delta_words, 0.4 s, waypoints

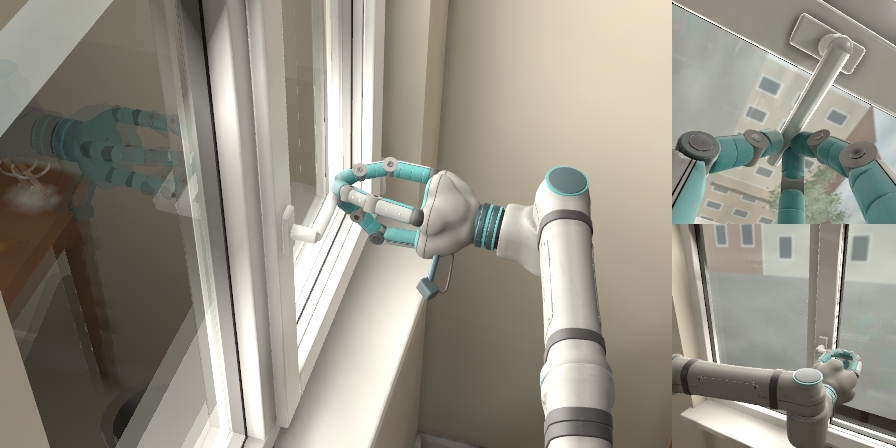R 7 1021 1116, -95 -2 31, 4 -100 5, 9, tips 0 -12 175, 7 14 180, -7 15 181. Camera 2437, 0 69 72, 100 1 0

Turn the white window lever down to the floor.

R left 10 down 49 near 8 tipnear 18 ccw 1 tipleft 5 close 6t500498500i491485493m510483491
